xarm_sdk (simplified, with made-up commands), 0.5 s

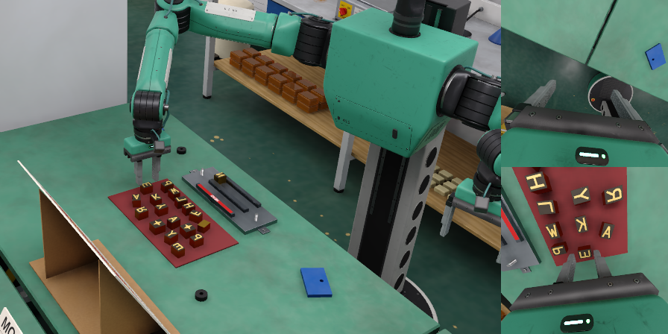R 569 -390 49, 0 1 -100, 96 -29 0, 36. L 467 423 233, 0 0 -100, 0 -100 0, 110. Base. Camera 1671 721 1055, -70 -50 -52, -62 78 9
right.set_servo_cartesian([568.7, -390.2, 49.3, -179.7, -0.3, 73.4])
right.set_gripper_position(280)
left.set_servo_cartesian([467.4, 423.3, 233.3, 179.9, 0.1, 0.1])
left.set_gripper_position(850)
base.move(0.0, 0.0, 0.0)

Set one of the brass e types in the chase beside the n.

right.set_servo_cartesian([568.8, -388.5, 43.5, -179.9, -0.2, 73.5])
left.set_servo_cartesian([467.6, 423.4, 233.2, 179.9, 0.2, 0.1])
base.move(0.1, 0.1, 0.0)
